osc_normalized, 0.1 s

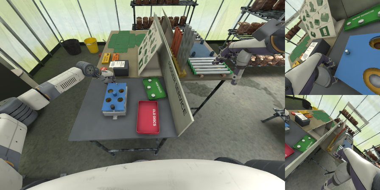R 398 -345 311, 0 0 -100, 100 0 0, 96, tips 15 -12 123, 21 106 124, 4 106 125, -13 107 122, -28 104 102. L 664 166 20, 0 0 -100, -73 68 0, 16, tips 16 -29 124, 24 -60 126, 6 -61 125, -10 -43 56, -22 -41 51. Base. Head -6 52. Camera 124 -8 556, 61 -6 -79, -10 -99 0

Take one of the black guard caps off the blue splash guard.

[0.000, 0.000, 0.000, 0.000, 0.000, 0.000, -1.00, 0.000, 0.000, 0.000, 0.000, 0.000, 0.000, 0.000, 0.000, 0.000, 0.000, 0.000, 0.000, 0.000, 0.000, 0.000, 0.000, 0.000, 0.006, 0.000, 0.000, 0.000, 0.35, 0.002, 0.037, 0.001, 0.001, -0.052, 0.002, 0.000, -0.046, 0.000, 0.001, 0.008, 0.014, 0.000, 0.000, 0.000, 0.000, 0.000, 0.000, 0.000, 0.000]
